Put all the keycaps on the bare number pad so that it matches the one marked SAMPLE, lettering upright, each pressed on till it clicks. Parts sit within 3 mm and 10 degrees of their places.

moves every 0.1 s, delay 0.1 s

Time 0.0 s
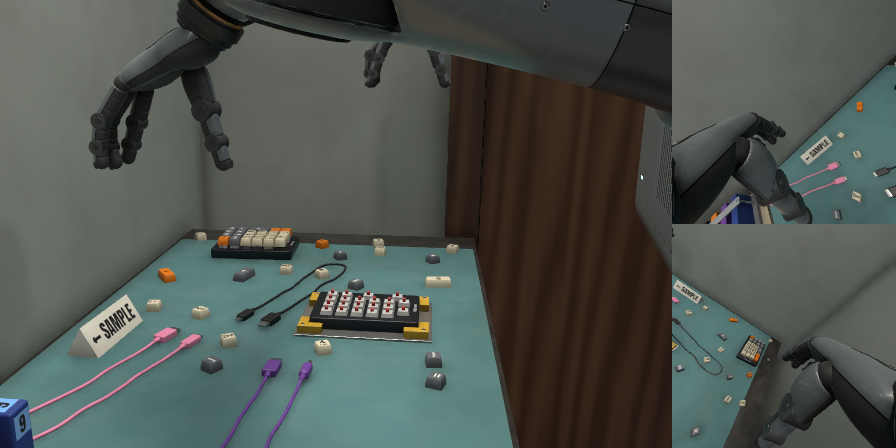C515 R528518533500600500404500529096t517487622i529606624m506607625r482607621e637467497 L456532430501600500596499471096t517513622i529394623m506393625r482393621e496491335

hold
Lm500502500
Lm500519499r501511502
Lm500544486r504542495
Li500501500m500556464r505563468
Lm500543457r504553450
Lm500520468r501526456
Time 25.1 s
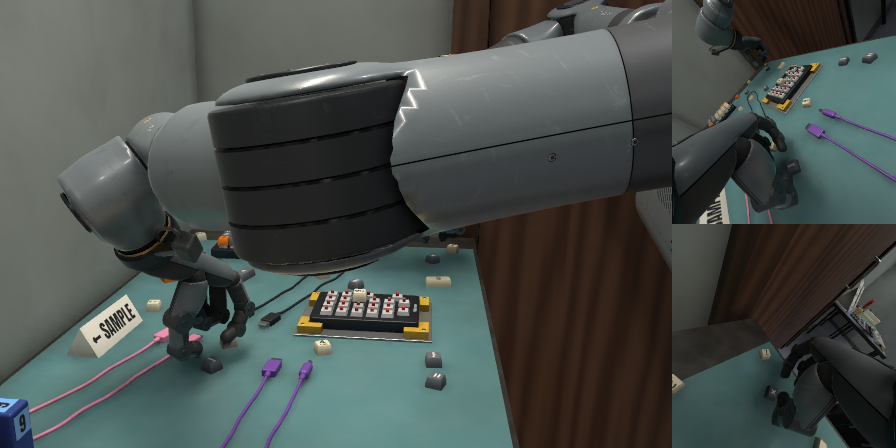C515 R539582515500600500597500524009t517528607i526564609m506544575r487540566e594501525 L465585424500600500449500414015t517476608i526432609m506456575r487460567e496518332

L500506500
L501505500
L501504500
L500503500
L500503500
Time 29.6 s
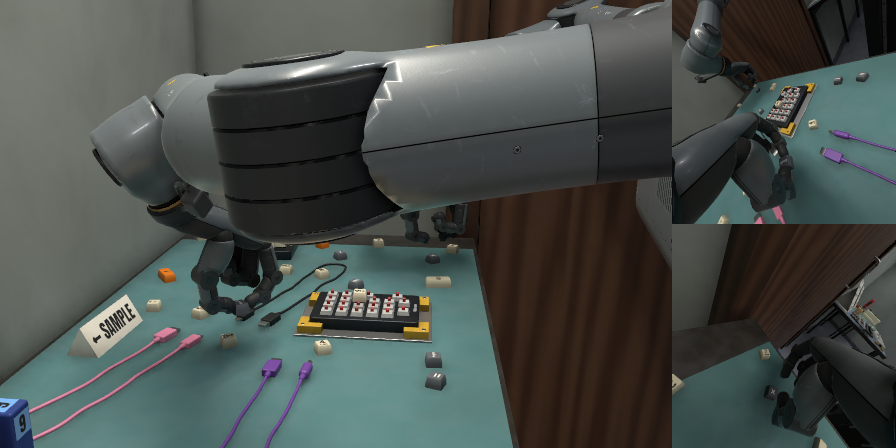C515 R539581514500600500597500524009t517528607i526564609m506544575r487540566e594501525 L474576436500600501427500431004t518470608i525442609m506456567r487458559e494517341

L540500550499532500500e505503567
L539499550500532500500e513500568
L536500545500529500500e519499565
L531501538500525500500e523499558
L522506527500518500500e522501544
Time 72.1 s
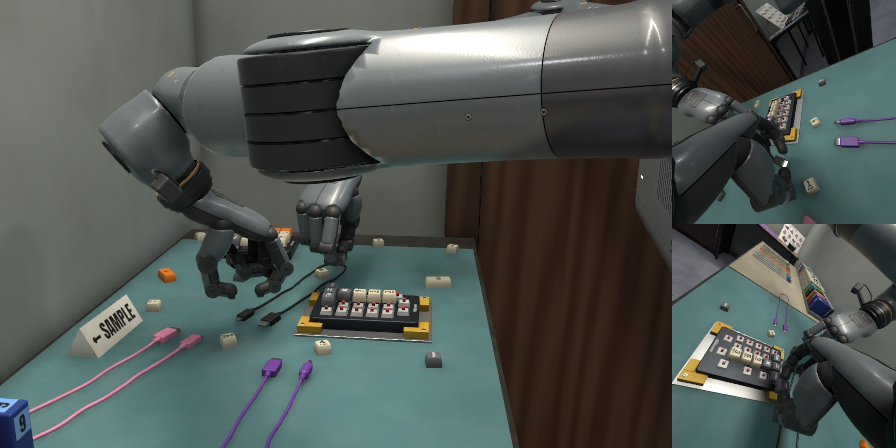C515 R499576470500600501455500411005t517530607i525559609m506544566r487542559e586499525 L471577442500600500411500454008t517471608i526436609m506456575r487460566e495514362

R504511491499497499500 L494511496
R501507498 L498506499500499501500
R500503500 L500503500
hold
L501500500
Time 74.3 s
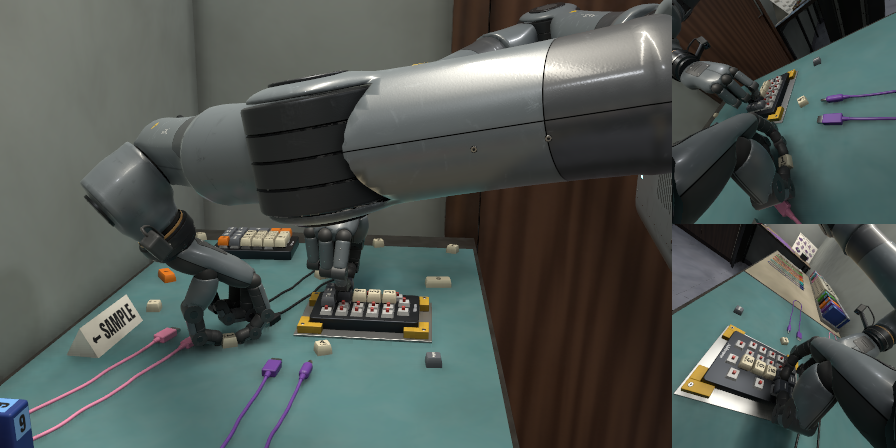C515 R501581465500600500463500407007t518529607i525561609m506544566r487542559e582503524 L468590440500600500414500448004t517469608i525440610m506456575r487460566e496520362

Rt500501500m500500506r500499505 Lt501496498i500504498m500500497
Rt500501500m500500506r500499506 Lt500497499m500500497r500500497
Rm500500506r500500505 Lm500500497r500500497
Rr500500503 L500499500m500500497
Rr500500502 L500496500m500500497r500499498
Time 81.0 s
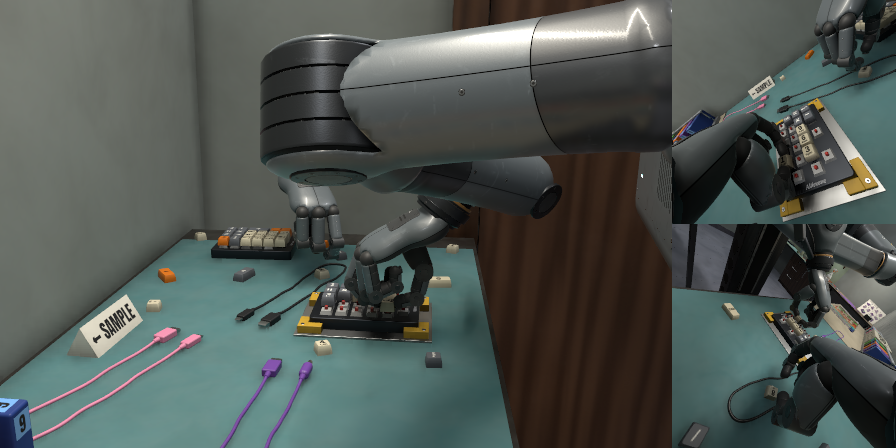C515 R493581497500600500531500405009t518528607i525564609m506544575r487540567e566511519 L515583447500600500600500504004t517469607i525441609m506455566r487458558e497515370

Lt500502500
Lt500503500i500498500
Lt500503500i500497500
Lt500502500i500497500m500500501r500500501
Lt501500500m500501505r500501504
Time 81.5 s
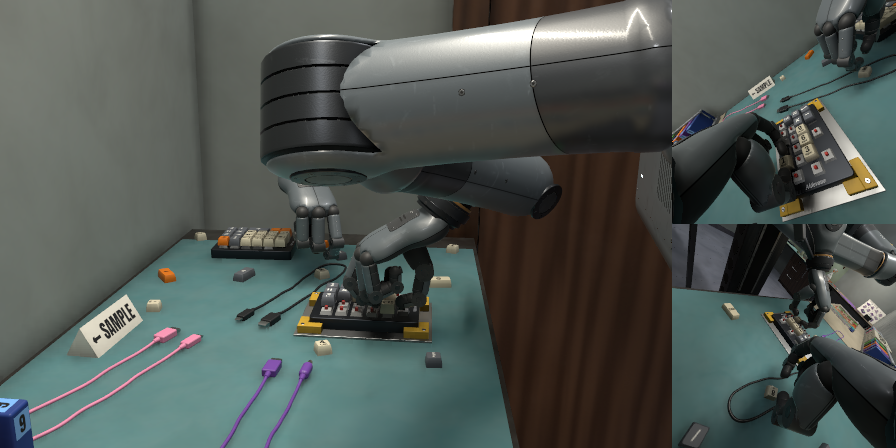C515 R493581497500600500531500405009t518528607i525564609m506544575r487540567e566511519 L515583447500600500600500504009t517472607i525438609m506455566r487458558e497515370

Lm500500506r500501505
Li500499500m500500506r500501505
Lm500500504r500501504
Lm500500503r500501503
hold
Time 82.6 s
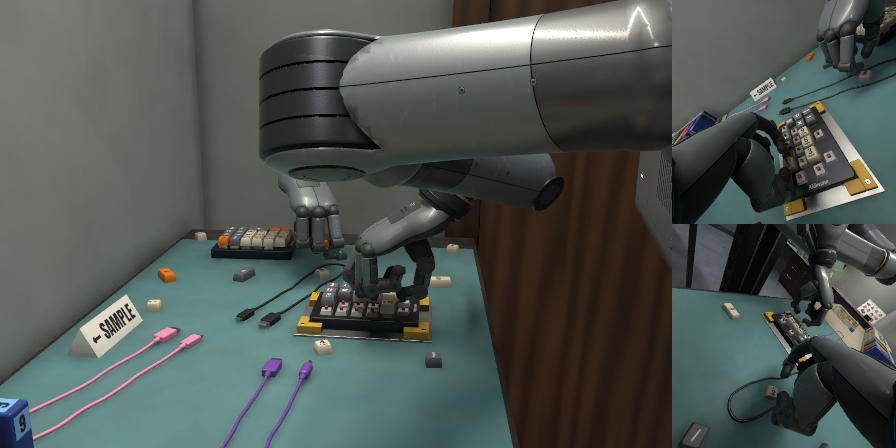C515 R493582497500600500531500405009t518528607i525564609m506544575r487540567e566511519 L516581447500600500600500504009t518472607i526436609m506456574r487460567e497515370

L508502498
L505504499
L502505500
L500504500
Le500498501
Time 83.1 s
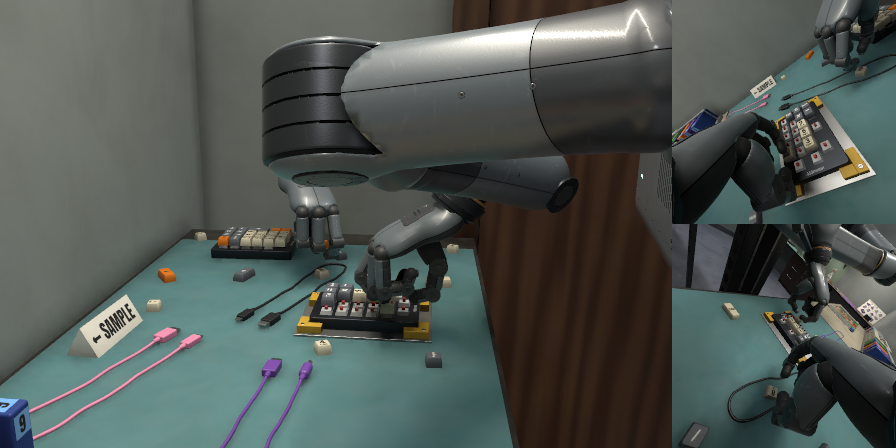C515 R493581497500600500531500405009t518528607i525564609m506544575r487540567e566511519 L519582446500600500600500504009t518472607i526436609m506456574r487460567e497516371

L500497500e499491501
L499490499e499486501
L494484496500497500500e498478499
L488483492500493500500e497472496
L476489484500486500500e496477488
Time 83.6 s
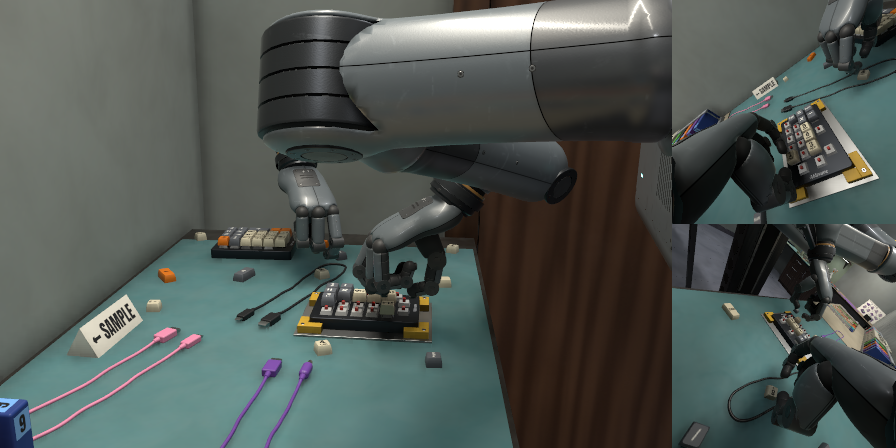C515 R493581497500600500531500405009t518528607i525564609m506544575r487540567e566511519 L518578445500600500600500506009t518472607i526436609m506456574r487460567e497510371

L466496478500481500500e495490481
L460504475500478500500e494500478
L461509476500479500500e495504480
L472513481499484500500
L483513488499490500500
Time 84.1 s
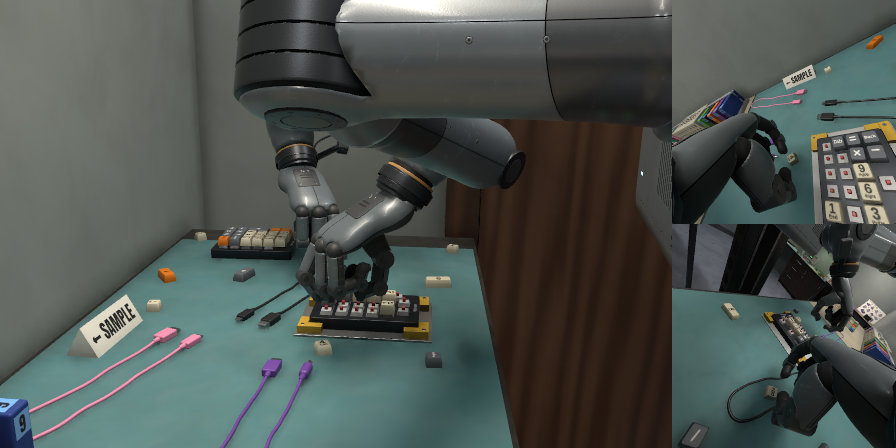C515 R493581497500600500531500405009t518528607i525564609m506544575r487540567e566510519 L501577435500600501592500538009t518472607i526436609m506456574r487460567e494505362

L492510495
L498506498
L500503500
hold
hold
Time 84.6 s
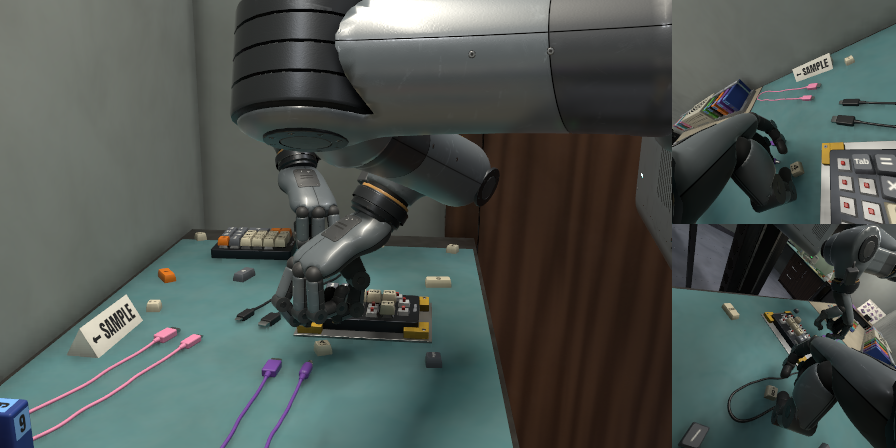C515 R493581497500600500531500405009t518528607i525564609m506544575r487540567e566510519 L496582432500600500589500546009t518472607i526436609m506456574r487460567e494508360

hold
L500507500500499500500
L500514499
L501517499
L501515500
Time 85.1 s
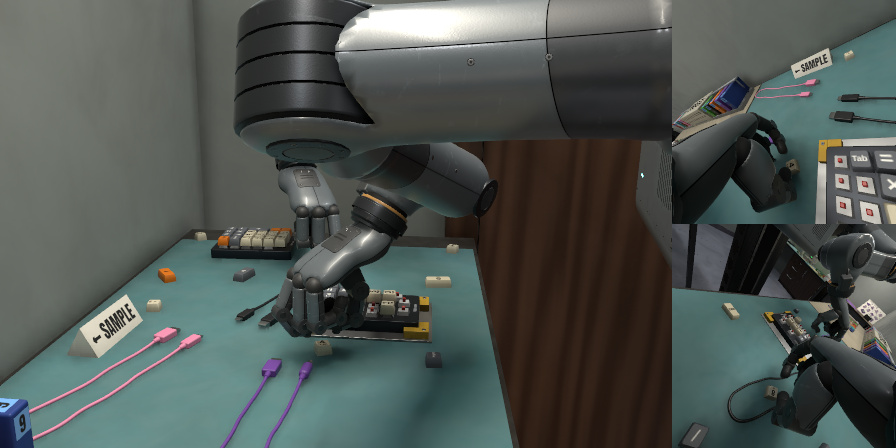C515 R493581497500600500531500405009t518528607i525564609m506544575r487540567e566510519 L496586432500600500588500547009t518472607i526436609m506456574r487460567e494510360

L500510500
L500506499
L500503500
hold
hold
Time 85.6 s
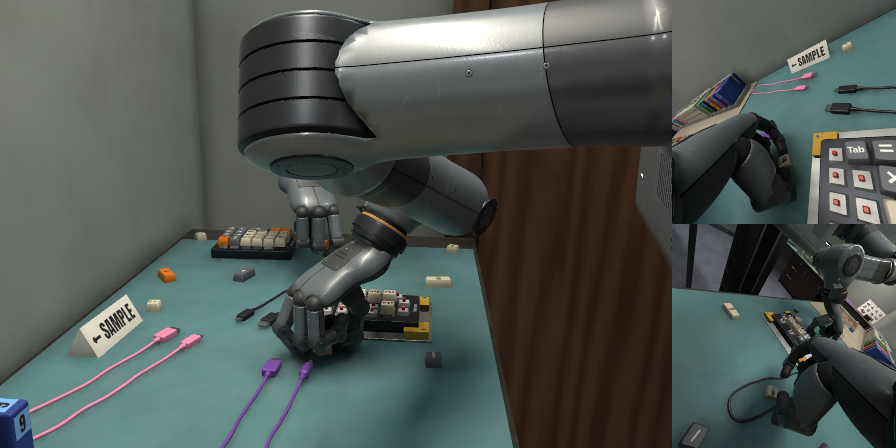C515 R493581497500600500531500405009t518528607i525564609m506544575r487540567e566510519 L496590432500600500588500547009t518472607i526436609m506456574r487460567e495512361

Lt500498500i500503500
Lt500495500i500505500
Li500505500
Li500505500
Lt500502500i500501499
Lt500500499i500503498m500500498r500500498
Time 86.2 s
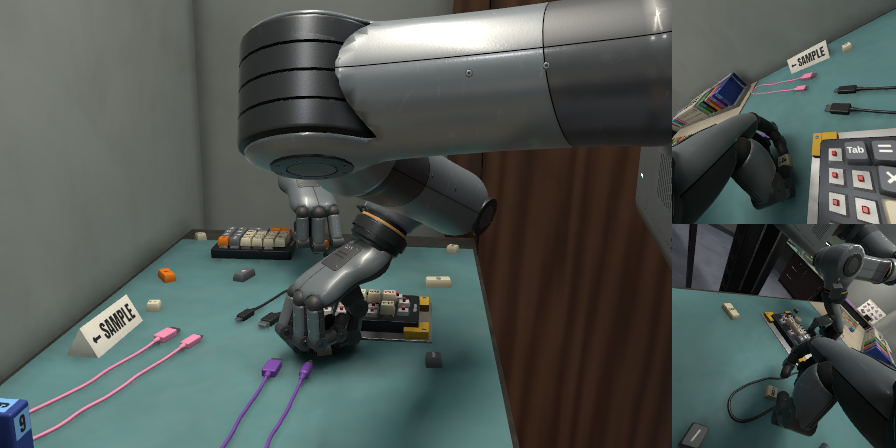C515 R493581497500600500531500405009t518528607i525564609m506544575r487540567e566510519 L496590432500600500588500547004t517468608i525440610m506456574r487460567e495512361

L500499500m500500497r500500497
L500496500t501496499i500504499
L500492499m500500497r500500497
L500486499m500500497r500500497e499489498
L500482500m500500497
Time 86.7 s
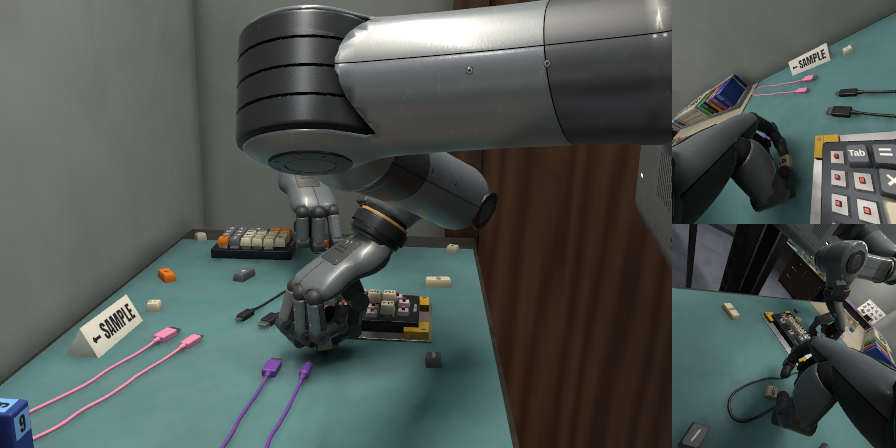C515 R493582497500600500531500405009t518528607i525564609m506544575r487540567e566510519 L496588432500600500588500547004t518469607i525441609m506456571r487460563e495512361

L500487500m500500497r500500497
Lm500500497r500499498
hold
hold
L496492497r500499499
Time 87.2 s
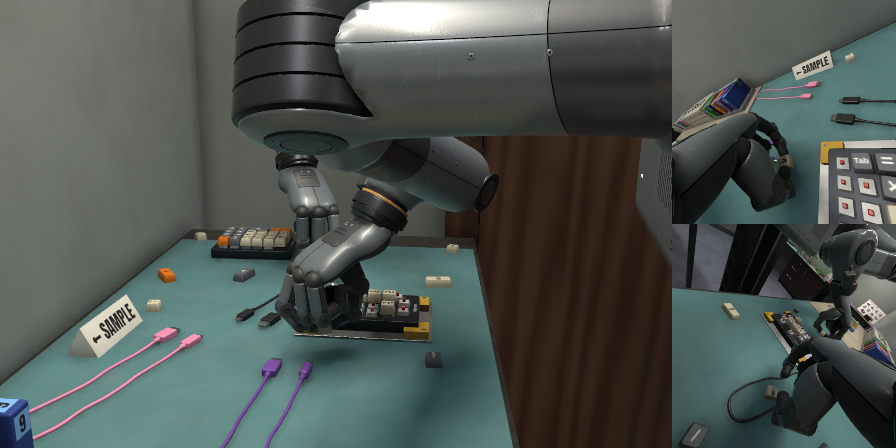C515 R493581497500600500531500405009t518528607i525564609m506544575r487540567e566510519 L496584432500600500588500547004t518469608i525441609m506456566r487459560e494508360

L489484493
L478480485
L468483478
L460490473500501500500
L455496470e502489466
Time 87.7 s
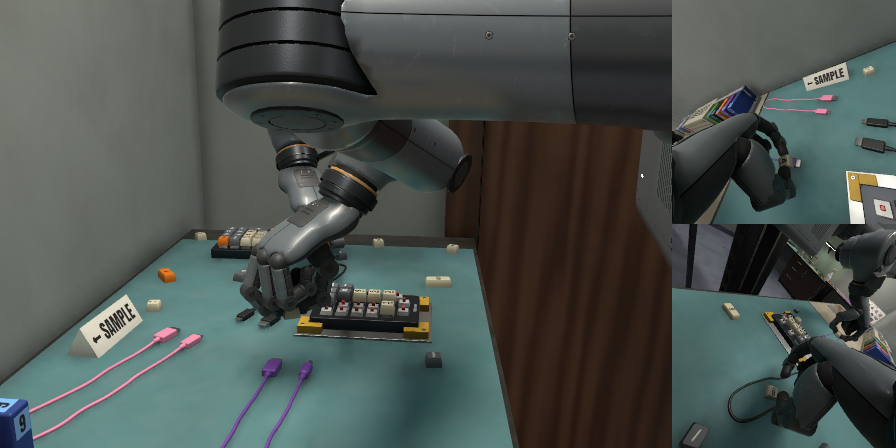C515 R493581497500600500531500405009t518528607i525564609m506544575r487540567e566510519 L485576425500600500588500547004t518469608i525441609m506456566r487458559e493504352

L453501468500501500500e503491467
L453503469
L458513471500501500500
L465522475
L475522482500501501500
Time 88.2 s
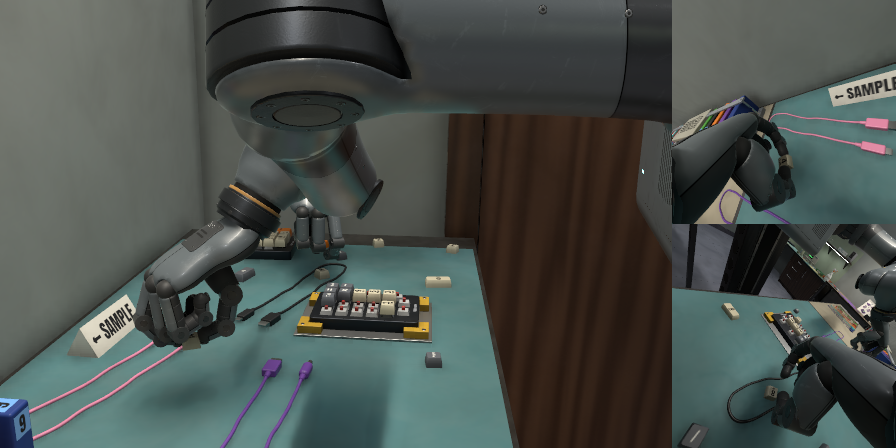C515 R493581497500600500531500405009t518528607i525564609m506544575r487540567e566510519 L461579409501600500589499545004t518469608i525441609m506456566r487458559e495501335

L485517489
L493510496
L498506499
L500503501
hold
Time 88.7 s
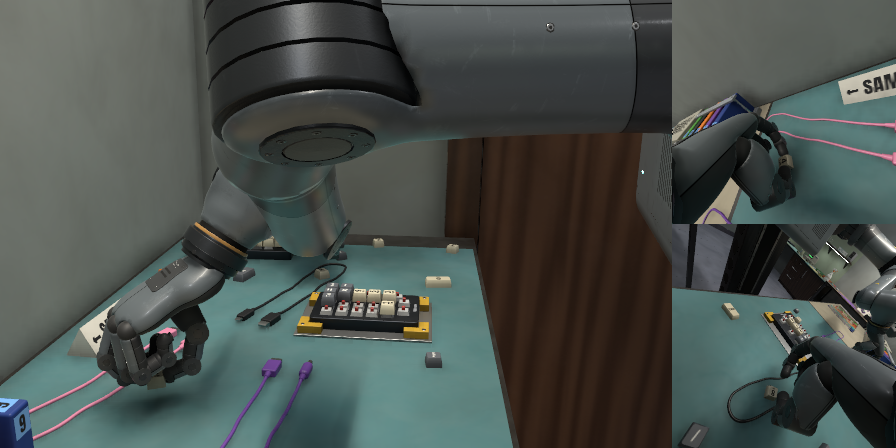C515 R493581497500600500531500405009t518528607i525564609m506544575r487540567e566510519 L454586406500600500590500544004t518469608i525441609m506456566r487458559e495505333

L501500500
hold
R500501500 L501501500
R500507500500498500500 L500506500
R500514499500497500500 L500510500
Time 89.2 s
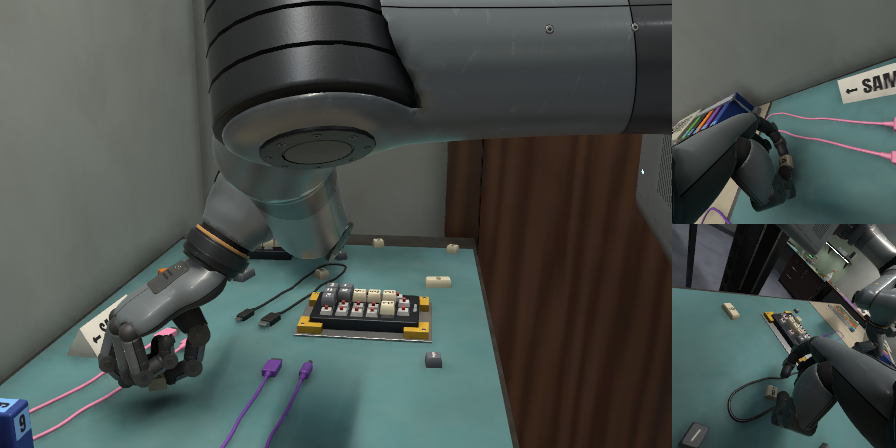C515 R493582497500600500531500405009t518528607i525564609m506544575r487540567e566510519 L455587406500600500590500544004t518469608i525441609m506456566r487458559e495505333

R500517499 L500510500
R500515500 L500506500t500497499
R501510500 L500502500t500499500i500501500
R501506500 Lt500501500i500499500
Lt500502500i500498500
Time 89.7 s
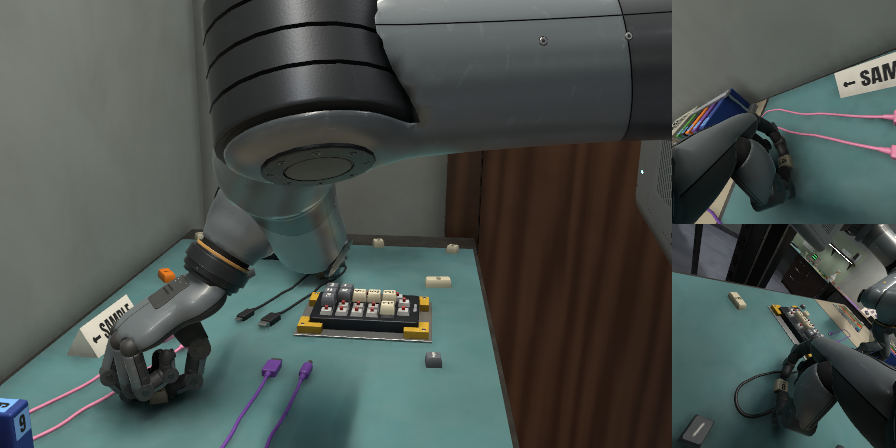C515 R493589497500600500533500406009t518528607i525564609m506544575r487540567e564514518 L455590406500600500590500544004t517469608i525441610m506456566r487458559e495507333

Lt500502500i500498500
Rt500502500i500497500 Lt500503500i500497500
Rt500505500i500495500 Li500496500m500500501r500500501
Ri500495500 Lt500501500m500500505r500501504
Ri500495500 Lt500499500m500500506r500501505
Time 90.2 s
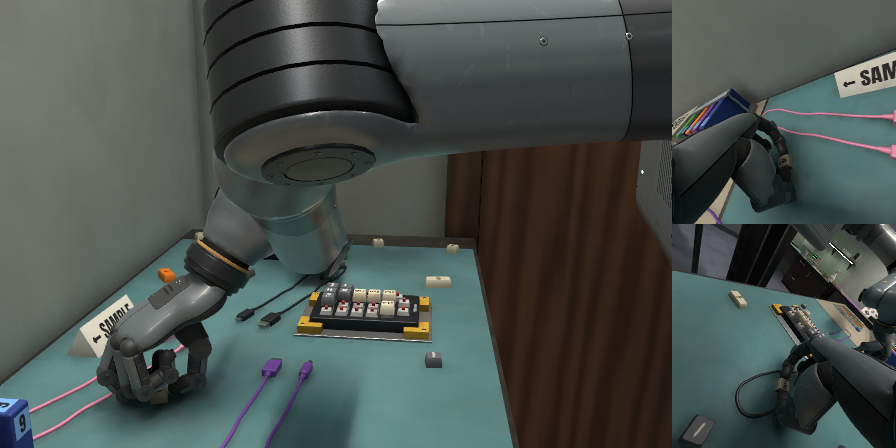C515 R493589497500600500533500406005t518531608i525561609m506544575r487540567e564514518 L455590406500600500590500544010t517473608i525436610m506456567r487458559e495507333

Rt500499500i500499499 Li500500499m500500506r500501505
Rt500501499i500497498m500500497r500500498 Lm500500504r500501504
Rr500500497
Rt501504498i500496498m500500497 Lr500500502
Rm500500497r500500497 Lm500500501
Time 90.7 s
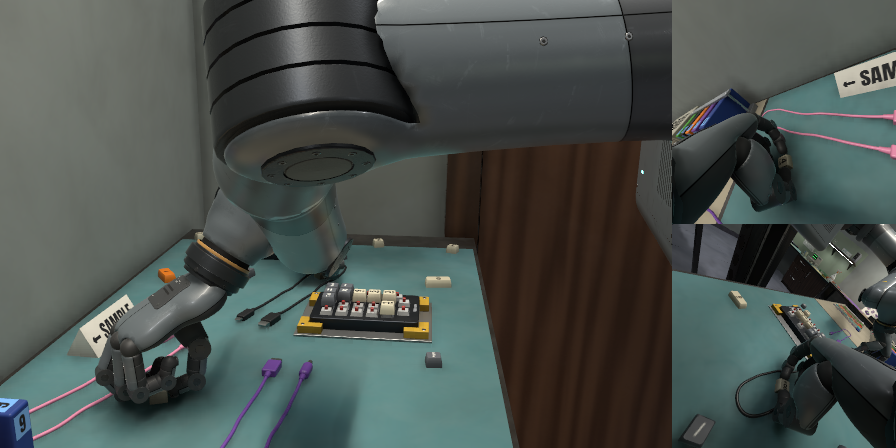C515 R493589497500600500533500406004t517531608i525560609m506544572r487540564e564514518 L455590406500600500590500544009t517471608i526436609m506456574r487460566e495507333

R500496500m500500497r500500497
R500492500t500503499m500500497
R500485500m500500497r500500497
R500481500
R500480500
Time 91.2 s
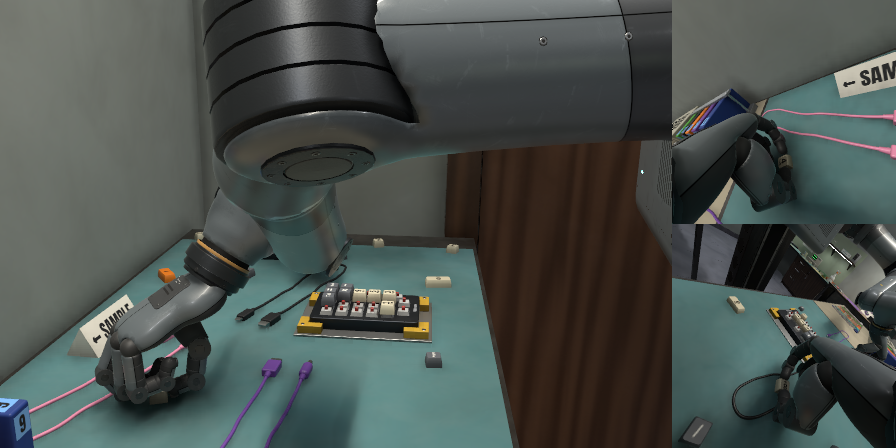C515 R493585497500600500533500406004t517531607i525560609m506544568r487540560e565513518 L454590406500600500590500544008t517471608i526436609m506456575r487460567e495507333

R500484499m500501499r500501499
R500491499
R500497500
hold
hold
L500498499
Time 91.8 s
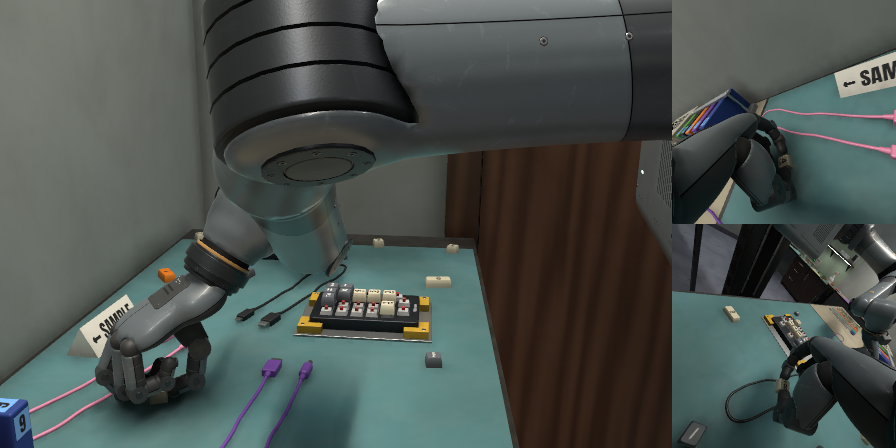C515 R493579497500600500533500406004t517531607i525560609m506545566r487541559e566510519 L454590406500600500590500544008t517471608i526436609m506456575r487460567e495507333

L500495499
L500490500
L500487500
L500485500
L501484501
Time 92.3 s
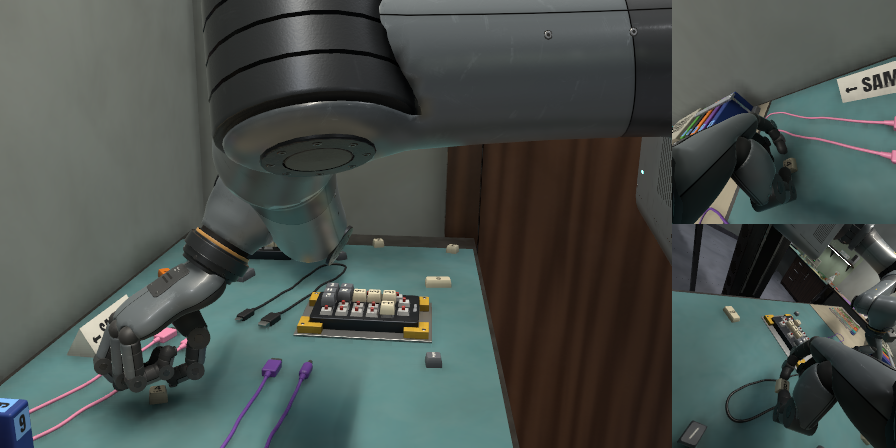C515 R493580497500600500533500406004t517531607i525560609m506545566r487541559e566510519 L454586406500600500590500544008t517471608i526436609m506456575r487460567e495506332

L505481505500503500500
L511480511500508500500e501487499
Re498496499 L521484522500515500500e500488503
L531488533500521500500e499492508
L540493542500526500500e497496514
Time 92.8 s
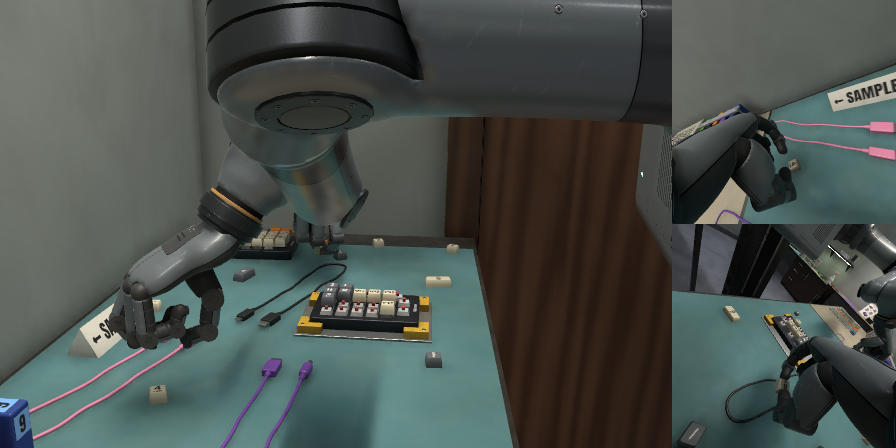C515 R493580497500600500533500406004t517531607i525560609m506545566r487541559e566510519 L459577410500600500594500533008t517471608i526436609m506456575r487460567e495501332

L545498547499530499500e496500519
L546499549500531499500e496499522
L547501549500531500500e496502523
L546500549500532500500e497503525
R500498499 L547501549500532500500e498502528
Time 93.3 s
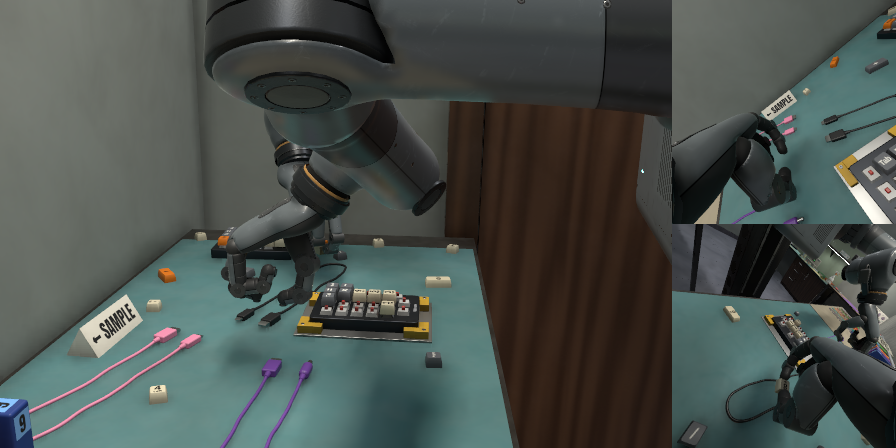C515 R493580497500600500533500406005t517531607i525560609m506545566r487541559e566509519 L483575434500600500598500480008t517471608i526436609m506456575r487460567e494500343

R502492495500497500500 L546500549501532499500e500502530
R504486488500493500500 L546499549501532499500e502500533
R507489477500486500500 L546500548501531500500e503500534
R511496466500479500500 L547500549501531500500e506501538
R514500457500474500500 L546500549500532499500
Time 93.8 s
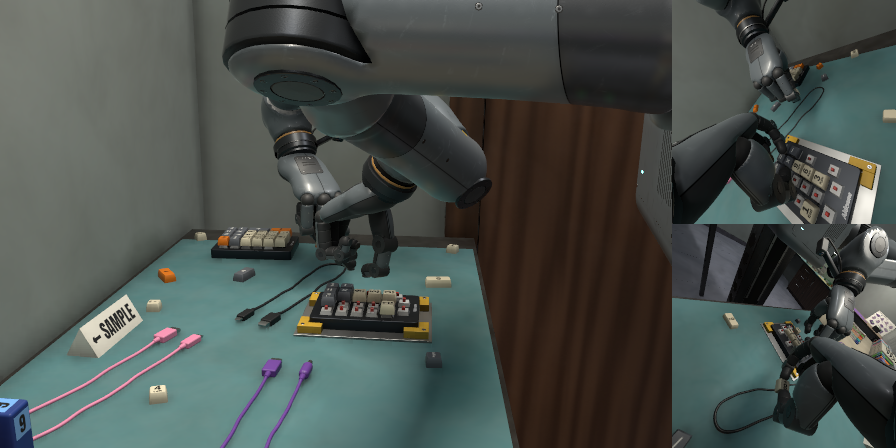C515 R494576492500600500543500410005t517531607i525560609m506545566r487541559e565507519 L509575460499600500570500429008t517471608i526436609m506456575r487460567e494500360

R515500452500471500500 L545500548500531499500
R516499449500470500500 L541503544501528500500
R516499449500470500500 L534508538501525500500e513503533
R515500454500473500500 L525512527501518499500e512504526
R513501461500477500500 L515514517501511499500
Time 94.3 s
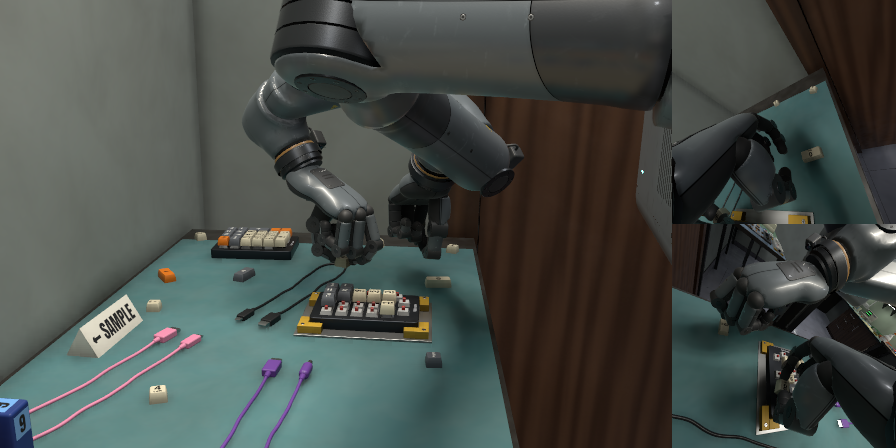C515 R502575467500600500583500444005t517531608i525559609m506545566r487541559e557509514 L532577483499600499524500403008t517471608i526436609m506456575r487460567e501501380

R508506472500484500500 L506511508
R504510483500490500500e490504491 L501506502
R503511492e495503495 L499503500
R501507498499499500500e499502499
L500501500500500500500
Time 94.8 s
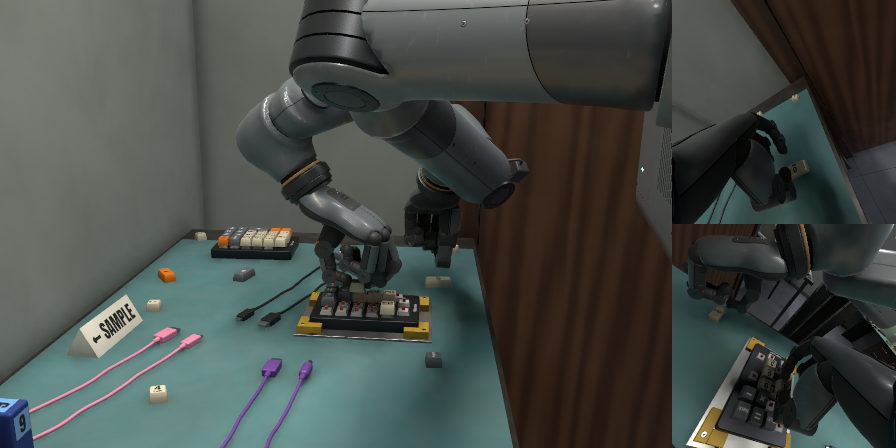C515 R505579453500600501595500468005t517531608i525559609m506545566r487541559e550512508 L536582488500600500514500401008t517471608i526436609m506456575r487460567e503504385

hold
L499499500
Rt502504498i500497499
hold
hold
